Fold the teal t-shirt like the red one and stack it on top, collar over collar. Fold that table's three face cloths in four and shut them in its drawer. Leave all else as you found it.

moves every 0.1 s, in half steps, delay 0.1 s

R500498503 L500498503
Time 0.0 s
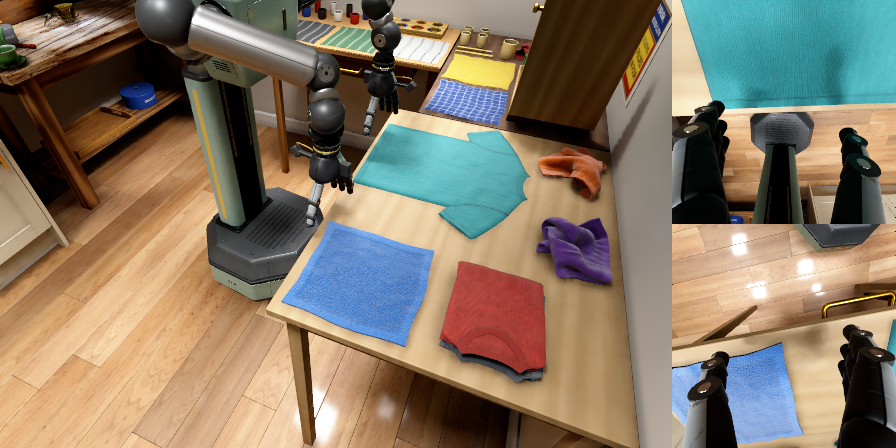C544 R499658437500600500551500586126t500425645i523574647m500574647r477574647e430556443 L538651522500600500450500413126t500576645i523426647m500426647r477426647e547553591

R498492506t500503500i500496500m500496500r500496500 L508496512t500496500i500504500m500504500r500504500
R495484514t500507500i500493500m500493500r500493500 L520494526t500492500i500508500m500508500r500508500
R493474523t500510500i500490500m500490500r500490500 L537490540t500490500i500510500m500510500r500510500
R490466529t500511500i500490500m500490500r500490500 L552486553t500489500i500510500m500510500r500510500
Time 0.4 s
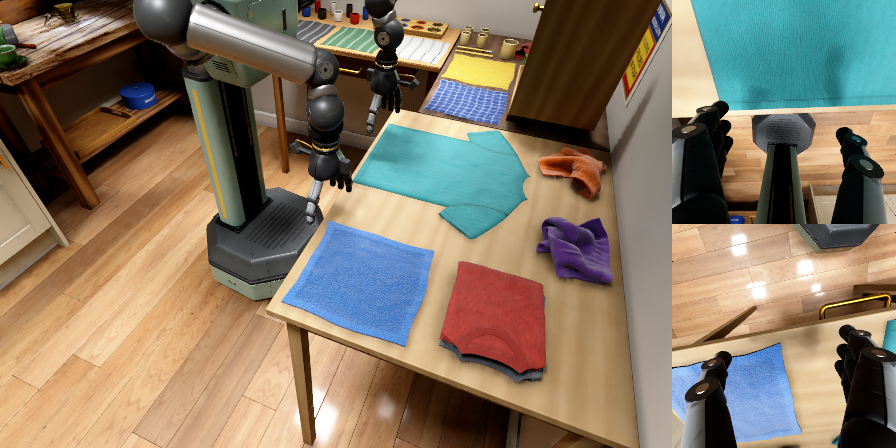C544 R498657438500600500551500586121t500429645i523568647m500568647r477568647e429555443 L541651525500600500450501414120t500570645i523432647m500432647r477432647e547553594

R491462532t500509499i500490499m500490499r500490499 L558482562t500491500i500510500m500510500r500510500
R491464532t500507499i500490499m500490499r500490499 L556484563500502500500t500492500i500511500m500511500r500511500
R491464532t500506500i500489500m500489500r500489500 L556484560t500494500i500511500m500511500r500511500
R491462532t500506500i500489500m500489500r500489500 L558484559t500494500i500511500m500511500r500511500
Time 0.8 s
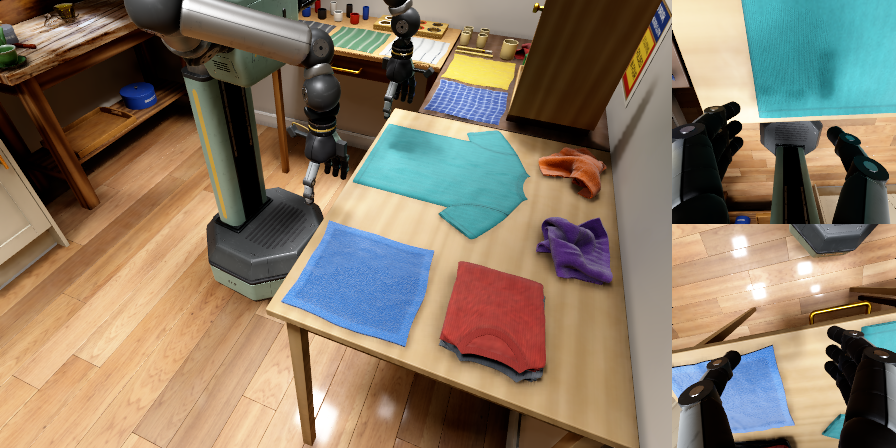C544 R496649445500600500551500586098t500440645i523555646m500555646r477555646e426552444 L553647538500600500449500414097t500560646i523445647m500445647r477445647e550551607

R489462530t500507500i500489500m500489500r500489500 L558484562t500494500i500511500m500511500r500511500
R491462532t500508500i500488500m500488500r500488500 L558484562t500493499i500511500m500511500r500511500e499492550
R489464533t500509500i500488500m500488500r500488500 L558484562t500492499i500511500m500511500r500511500
R488464532t500510500i500488500m500488500r500488500 L558482562t500490500i500512500m500512500r500512500
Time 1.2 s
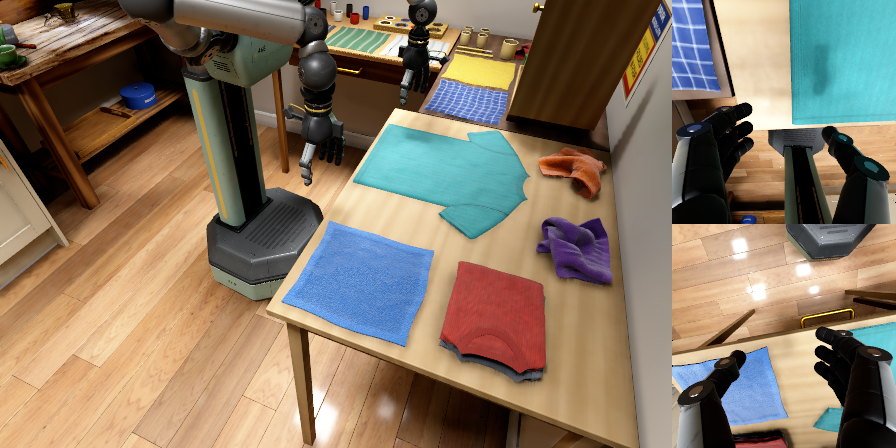C544 R495641451501600500551500586078t500447645i523542647m500542647r477542647e423548446 L566644551500600500449500414078t500553645i523458647m500458647r477458647e551550619

R492468527t500510500i500490500m500490500r500490500 L547486552t500490500i500511500m500511500r500511500
R496476520t500510500i500495500m500495500r500495500 L536490537t500490500i500505500m500505500r500505500
R495486512t500510500i500496500m500496500r500496500 L521494521t500490500i500504500m500504500r500504500
Rt500510500i500498500m500498500r500498500 L506496508t500490500
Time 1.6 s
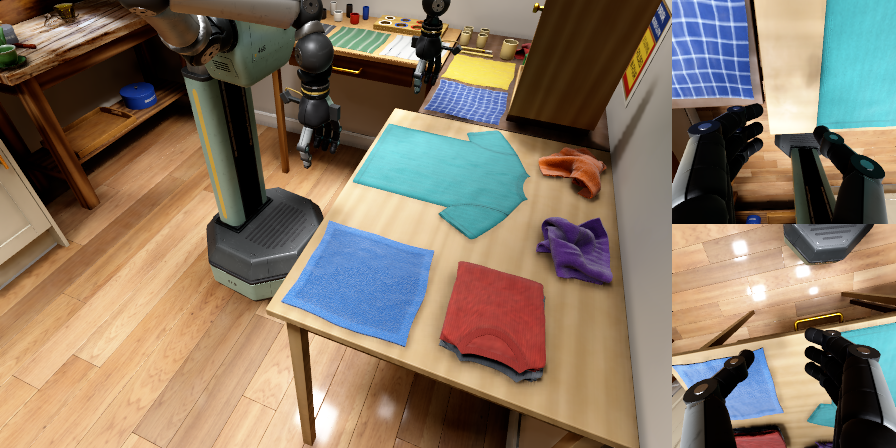C544 R493635456500600500551500586057t500457645i523532647m500532647r477532647e421545448 L576642561500600500449500414057t500543645i523468647m500468647r477468647e551550628

Rt500506500i500499500m500499500r500499500 Lt500494500i500501500m500501500r500501500
Rt500506498i500496499m500496499r500496499 Lt500494499i500505499m500505499r500505499
R499498502t500502500i500499500m500499500r500499500 Lt500499500i500501500m500501500r500501500
Rt500504500 Lt500496500
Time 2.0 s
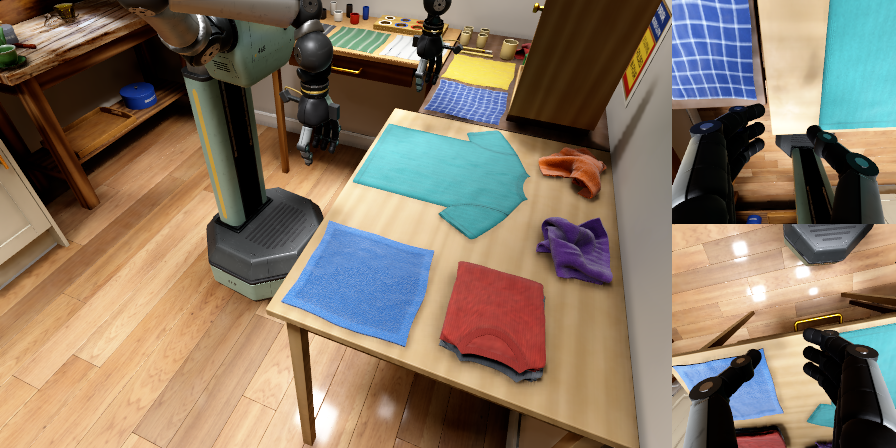C544 R493635456500600500551500586046t500465645i523529646m500529646r477529646e421544448 L576641561500600500449500414047t500535645i523471647m500471647r477471647e551550629

Rt500506499i500498500m500498500r500498500 Lt500494499i500501500m500501500r500502500
R497496503t500512498i500495499m500495499r500495499 L497498503t500489498i500505499m500505499r500505499
Rt500501500i500501500m500501500r500501500 Lt500498500i500499500m500499500r500499500
hold
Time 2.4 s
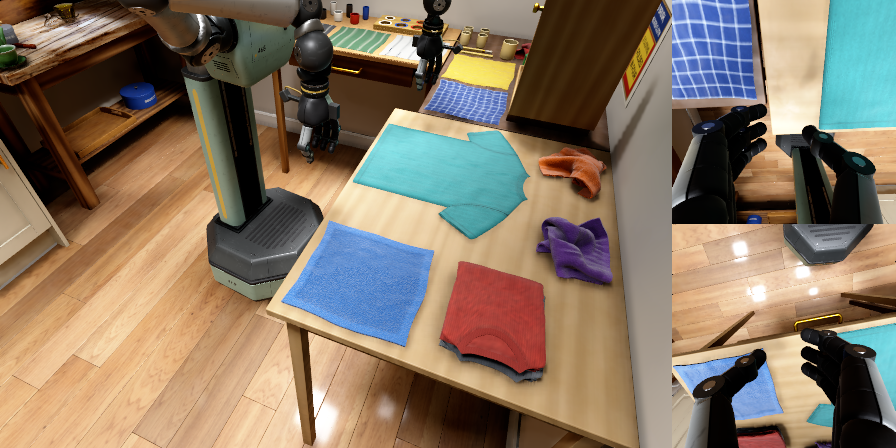C544 R493635456500600500551500586037t500472644i523527646m500527646r477527646e421544448 L576641561500600500449500414038t500529644i523473646m500473646r477473646e551550629

hold
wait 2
Lt500501500
R497496497500502500500
R492494493500504500500
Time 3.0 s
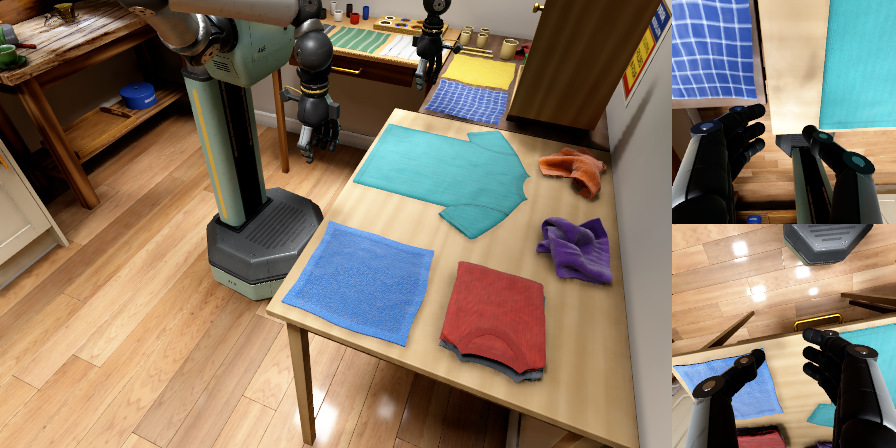C544 R493635456500600500551500586043t500469645i523530646m500530646r477530646e420544448 L576641561500600500449500414043t500531645i523470647m500470647r477470647e551550629

R488494489498506499500
R485494487498508499500
R482492484500508497500
R479490481500510497500e475498502
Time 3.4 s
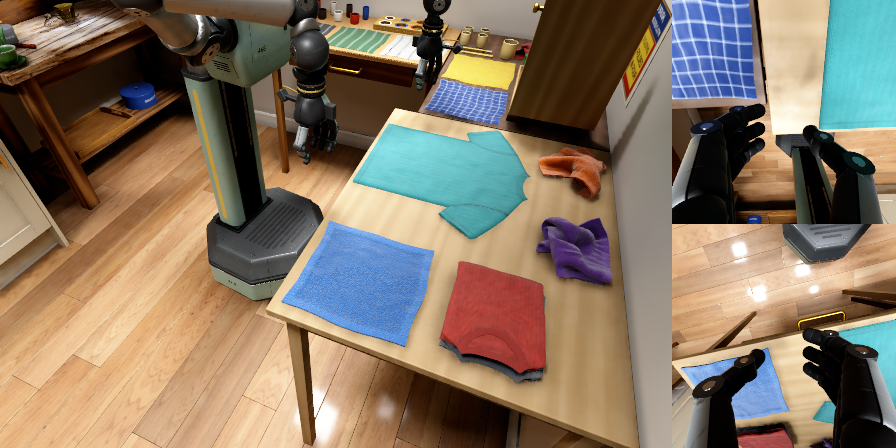C544 R491634454501600500555500584043t500469645i523530646m500530646r477530646e418545448 L576641561500600500449500414043t500531645i523470647m500470647r477470647e551550629

R474488478500512497500e472494505
R473488476501514496500e469498502
R470490476503514497500e465502501 L499498502
R467492477503516497500e462504501
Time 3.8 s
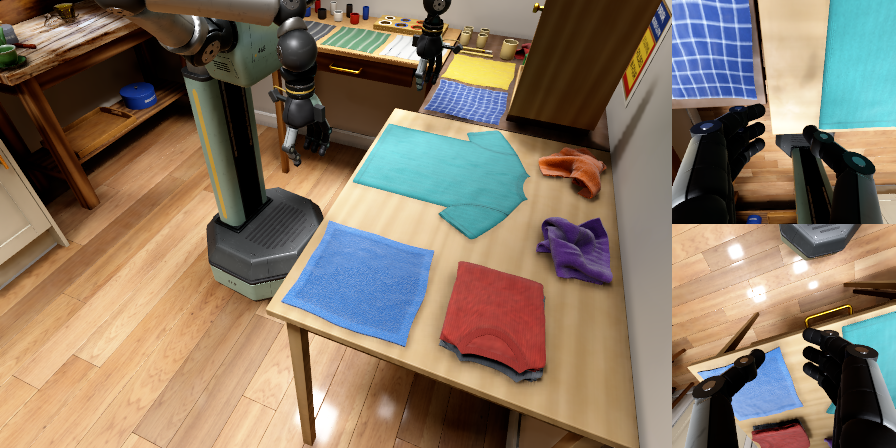C544 R487632450503600500561498579043t500469645i523530646m500530646r477530646e410545448 L576641561500600500449500414043t500531645i523470647m500470647r477470647e551550629

R466492475504518495500e457508500
R465492477505518494500e455510500
R462496480505518494500e453514502
R464498484507518492500e452518503
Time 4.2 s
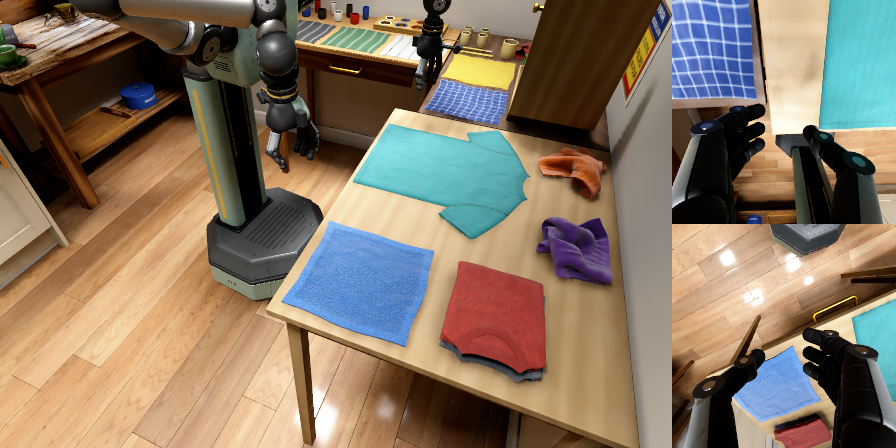C544 R479630443507600503571493570043t500469645i523530646m500530646r477530646e400547448 L576641561500600500449500414043t500531645i523470647m500470647r477470647e551550629

R464502487507518492500e451522502
R465504491509518492500e452526500
R469508496512518492500e455530500
R472512502514516491500e456536499
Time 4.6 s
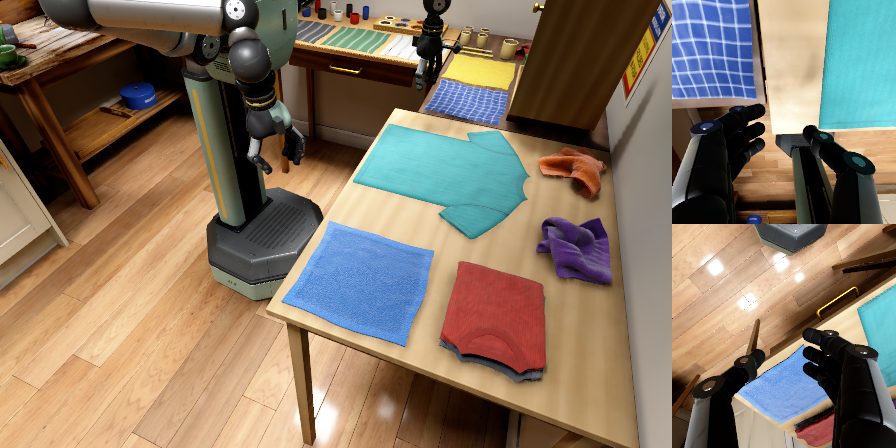C544 R471631440514599508579484559043t500469645i523530646m500530646r477530646e388552448 L576641561500600500449500414043t500531645i523470647m500470647r477470647e551550629

R476514506515516492500e459538498
R482518511516514490500e463546497
R487520518516512490500e467552495
R494520524519510490500e474554493
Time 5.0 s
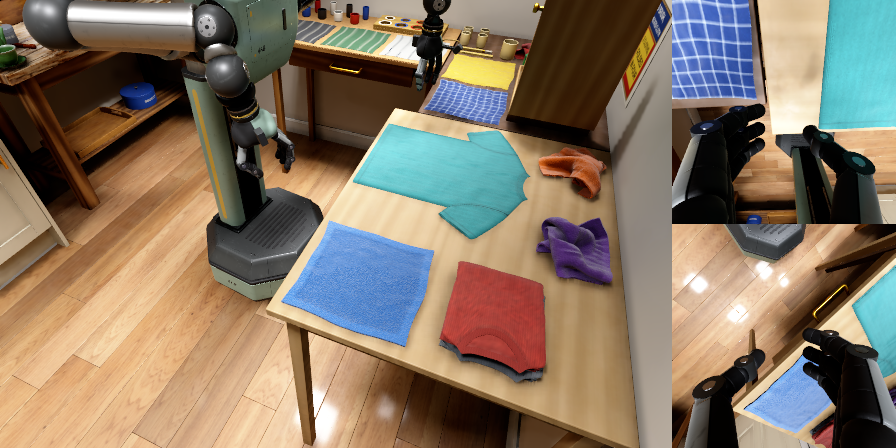C544 R467635441523596517584472546043t500469645i523530646m500530646r477530646e378562448 L576641561500600500449500414043t500531645i523470647m500470647r477470647e551550629

R502522531519508490500e483554493
R509522538519504490500e487556491
R516520546521502492500e496564486
R523518550522498490500e506568484
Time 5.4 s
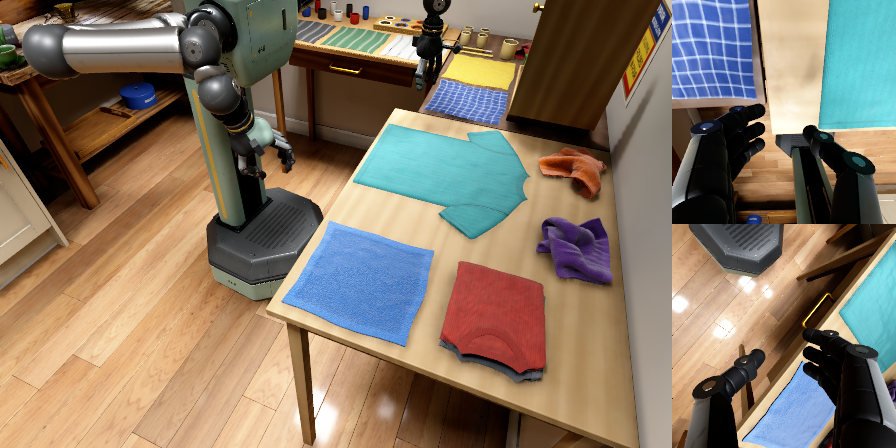C544 R468640447531591529584460536043t500469645i523530646m500530646r477530646e373574446 L576641561500600500449500414043t500531645i523470647m500470647r477470647e551550629

R527516554521496492500e515562483
R532514560519494493500e523560480
R535510566519490493500
R540504567517488493500e538558481
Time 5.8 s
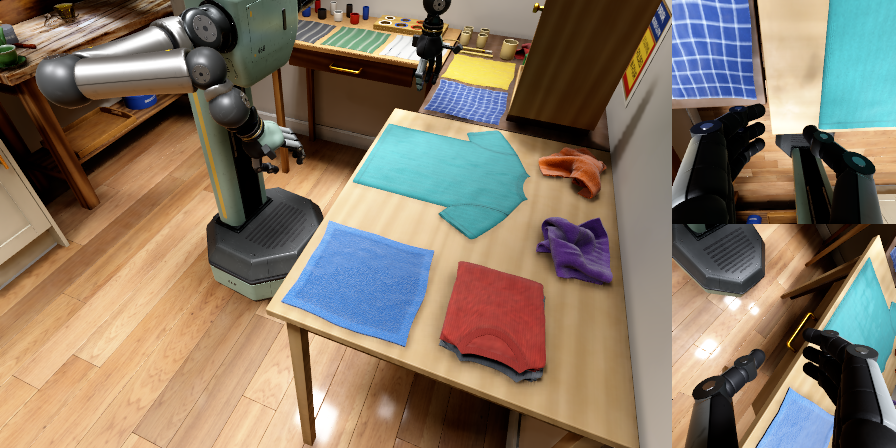C544 R474643459535583544580449531043t500469645i523530646m500530646r477530646e375587443 L576641561500600500449500414043t500531645i523470647m500470647r477470647e551550629

R538502568515486495500e545550479
R538498568511484496500e554538478
R536496569508482497500e560530478
R533494566504480498500e563518480
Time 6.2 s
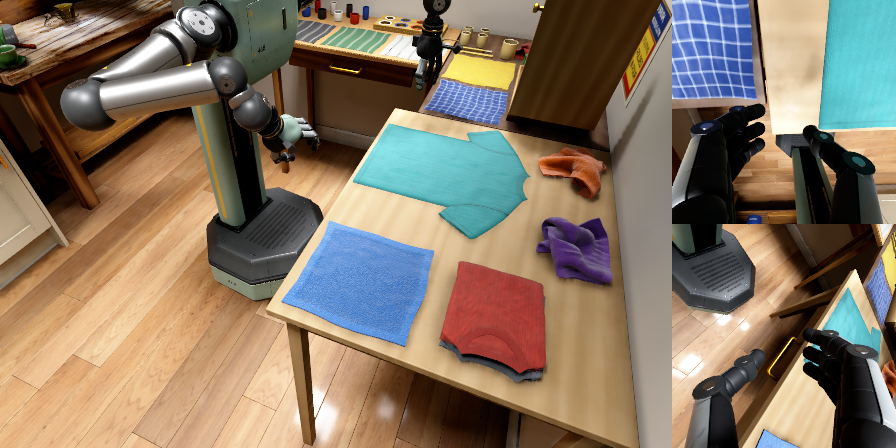C544 R482644474533576556575443533043t500469645i523530646m500530646r477530646e384597439 L576641561500600500449500414043t500531645i523470647m500470647r477470647e551550629

R529492560501480498500e563510483
R527492554497480500500e566500486
R523494550494482500500e566496486
R521492543492482501500e566488489
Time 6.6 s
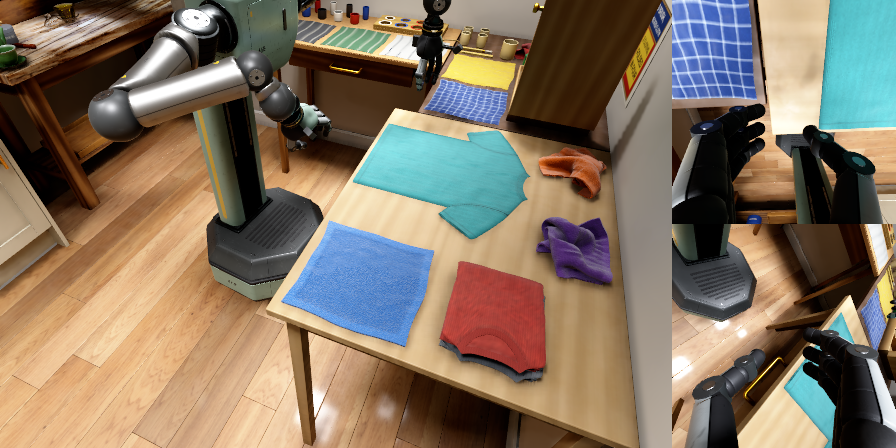C544 R489643487524575562569442544043t500469645i523530646m500530646r477530646e398599435 L576641561500600500449500414043t500531645i523470647m500470647r477470647e551550629

R518494537489482501500e563478492
R516496533486484501500e560470492
R512496526483486501500e555464498
R510496519482486503500e555460501 Le498498496
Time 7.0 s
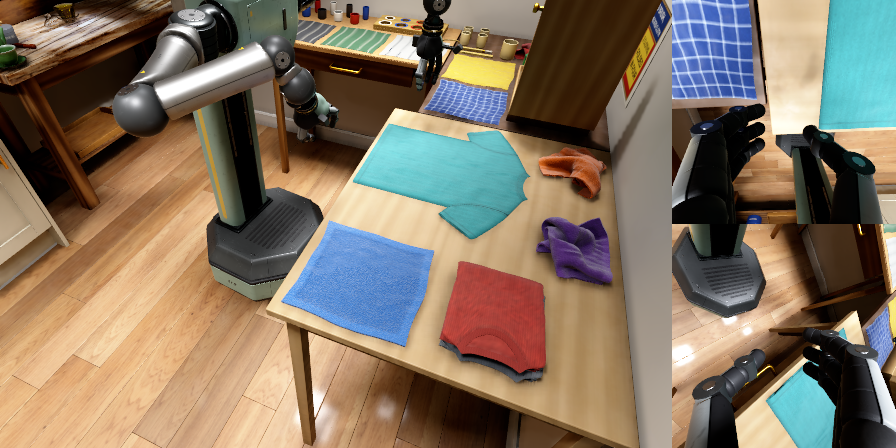C544 R493642495516580558563447557043t500469645i523530646m500530646r477530646e411595433 L576641561500600500449500414043t500531645i523470647m500470647r477470647e551550629

R508496515480486504500e554456499
R505496510479488503500e547458504
R505494504479488503500e543450506
R501498498479490503500e535446509
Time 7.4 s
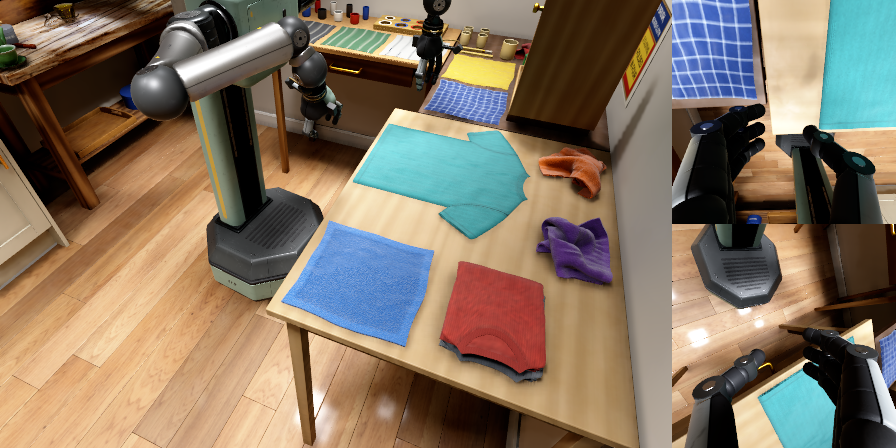C544 R495642498509588546557457570043t500469645i523530646m500530646r477530646e422585434 L576641561500600500449500414043t500531645i523470647m500470647r477470647e550549629

R501496493479492503500e532448512
R499494492479494503500e531454514
R499494489479494503500e526450515
R499494486479496503500e522448517
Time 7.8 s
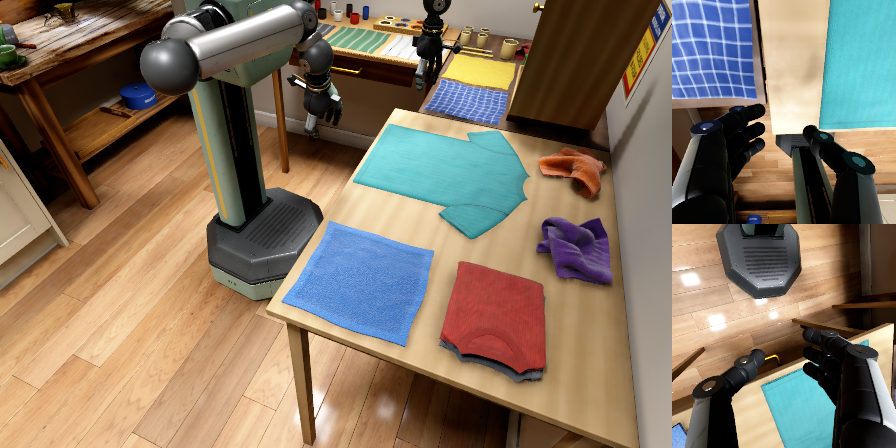C544 R496642496504595532553471579043t500469645i523530646m500530646r477530646e428574436 L576641561500600500449500414043t500531645i523470647m500470647r477470647e550549629

R499492483480498501500e518452519
R497492482480498501500e517460517
R497492482482498503500e515462516
R497492482483498501500e512464516
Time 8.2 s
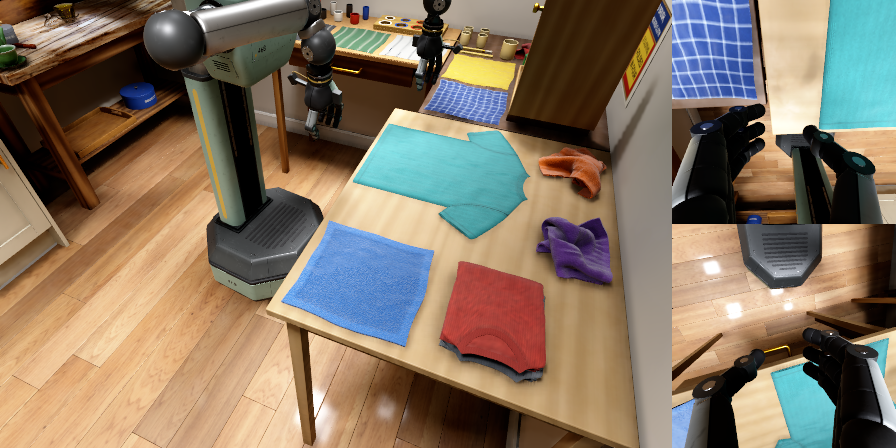C544 R496640492502598518552484584043t500469645i523530646m500530646r477530646e432564440 L576641561500600500449500414043t500531645i523470647m500470647r477470647e550549629

R497490482486498501500e508468515
R496490483487500502500e507472514
R496492486489500501500e507476514
R496492489490500499500e506480511
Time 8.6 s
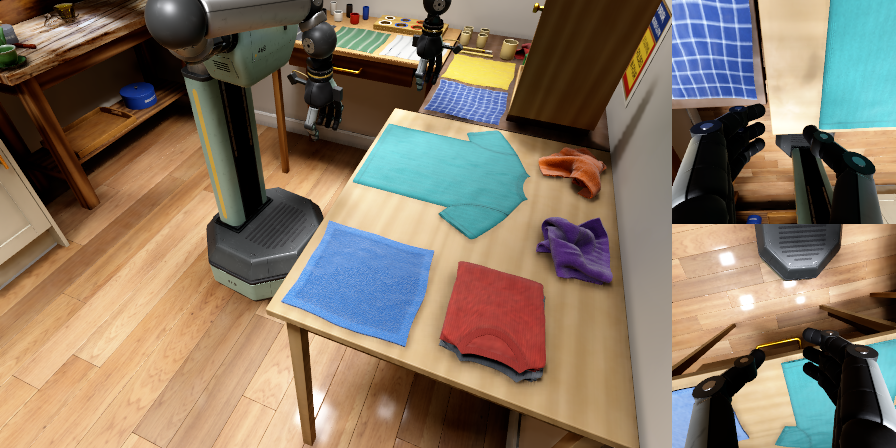C544 R495639487500600507551494586043t500469645i523530646m500530646r477530646e433557443 L576641561500600500449500414043t500531645i523470647m500470647r477470647e550549629

R496494489492500501500e505482510
R497494492494500500500
hold
R498498499497500500500
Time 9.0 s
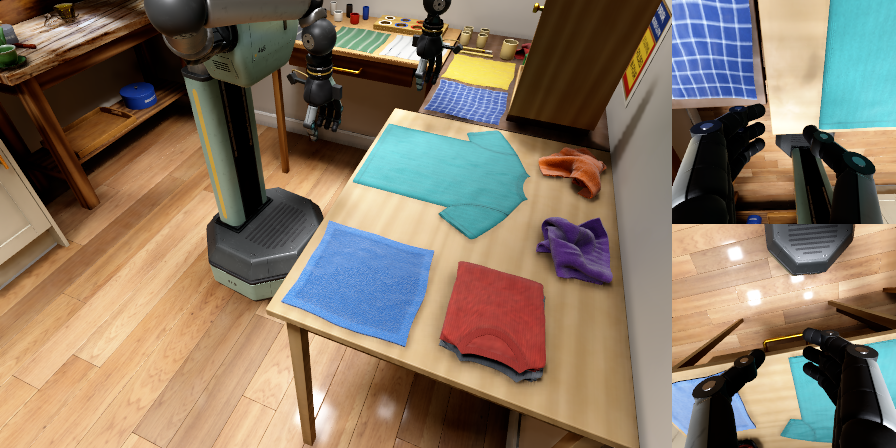C544 R495638484500600501551499586043t500469645i523530646m500530646r477530646e434553445 L576641561500600500449500414043t500531645i523470647m500470647r477470647e550549629

hold
R499498502
hold
hold
B502499501
